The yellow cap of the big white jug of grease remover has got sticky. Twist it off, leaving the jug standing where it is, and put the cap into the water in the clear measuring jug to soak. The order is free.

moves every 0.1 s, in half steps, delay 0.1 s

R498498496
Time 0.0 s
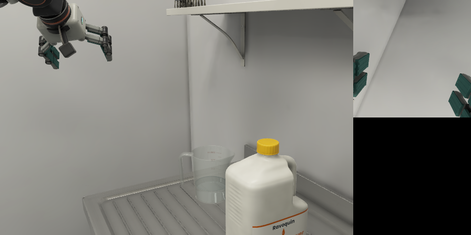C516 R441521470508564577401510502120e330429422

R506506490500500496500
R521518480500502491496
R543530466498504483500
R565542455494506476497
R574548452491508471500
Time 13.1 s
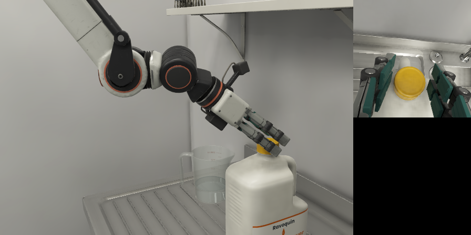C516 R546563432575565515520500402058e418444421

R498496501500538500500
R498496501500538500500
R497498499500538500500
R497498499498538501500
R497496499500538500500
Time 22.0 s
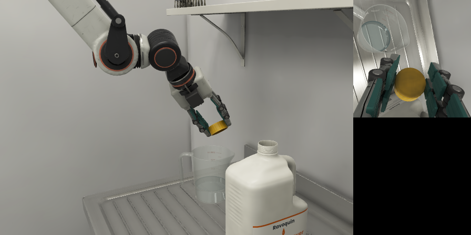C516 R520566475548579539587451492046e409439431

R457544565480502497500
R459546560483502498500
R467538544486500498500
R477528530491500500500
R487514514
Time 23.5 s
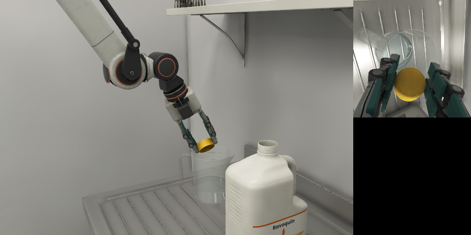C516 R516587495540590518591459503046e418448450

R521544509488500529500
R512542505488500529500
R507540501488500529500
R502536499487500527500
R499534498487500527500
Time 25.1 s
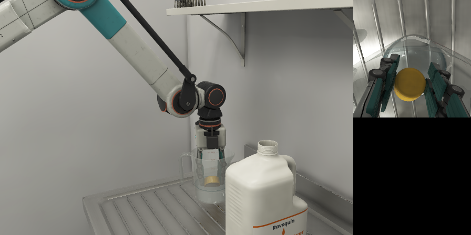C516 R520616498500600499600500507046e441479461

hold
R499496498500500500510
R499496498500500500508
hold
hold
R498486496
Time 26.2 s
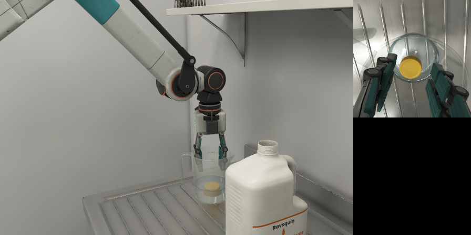C516 R520603498501600500600499507054e437471459

R493436495516500469500
R486440491516500467500
R482444491516500467500
R477446490516500467500
R472448485515500468530
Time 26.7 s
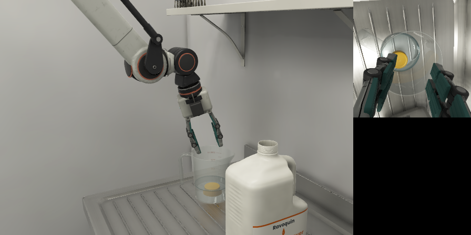C516 R517586497530594514595469505054e422452452

R466452482515500468500
R460456480516500467540
R454456477516500467540
R456462476514500470540
R463474481510500477532
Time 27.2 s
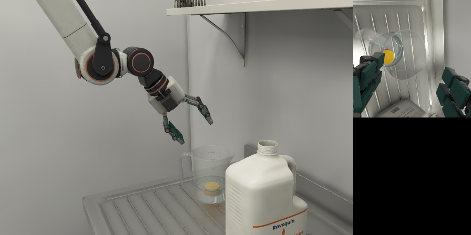C516 R506574491558577527580441498100e408440445

R477484490506500486500
R491494496
R498498496
hold
hold
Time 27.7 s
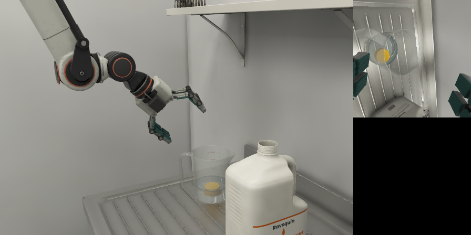C516 R503571490564570530575434495119e405438444

hold
hold
hold
hold
hold
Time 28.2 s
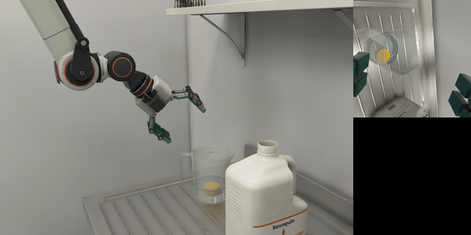C516 R502571489564571530575434495119e404438443

hold
hold
hold
hold
hold
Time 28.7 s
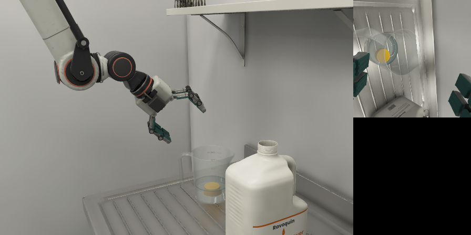C516 R502571489564571530575434495119e404438443

done
